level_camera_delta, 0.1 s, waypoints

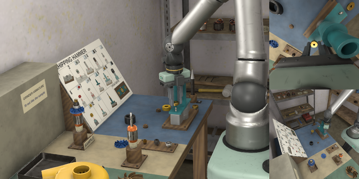R 114 651 1589, 0 100 0, 91 0 42, 25. Camera 757, -2 35 94, 100 7 0

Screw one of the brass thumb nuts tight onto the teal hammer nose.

R500514500500500500475
